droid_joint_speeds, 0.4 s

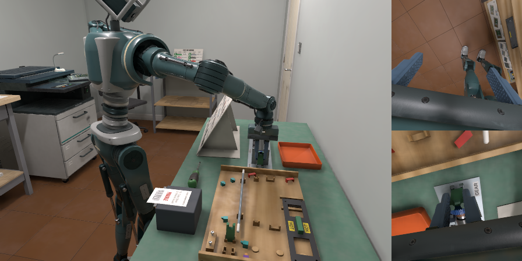R joints 29 86 -54 92 -94 65 147, 350 -529 65, 0 0 -100, -63 78 0, 21. L joints -30 114 31 121 107 -79 41, 367 328 270, 0 0 -100, 0 -100 0, 110. Torso joints 510. Base. Camera -447 -1125 532, 58 73 -35, 78 -62 -1

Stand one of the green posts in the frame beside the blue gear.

[-0.02, -0.02, -0.01, -0.02, -0.02, -0.03, 0.01, 1.00, 0.00, 0.00, 0.00, 0.00, 0.00, 0.00, 0.00, 0.00, 0.000, 0.000, 0.000, 0.000]
